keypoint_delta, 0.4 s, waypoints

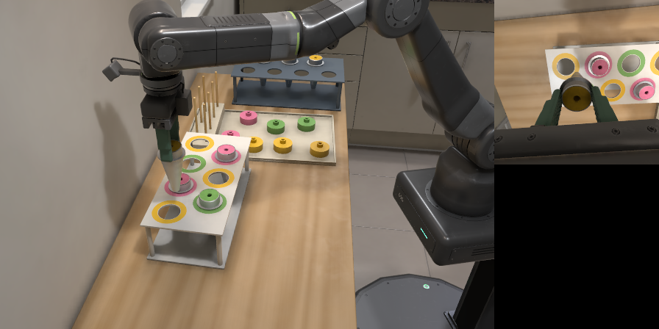R -143 501 727, 0 100 0, 13 0 99, 41. Base. Camera 737, 0 60 80, 100 1 0

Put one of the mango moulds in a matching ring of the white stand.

R488514476501500508498501488
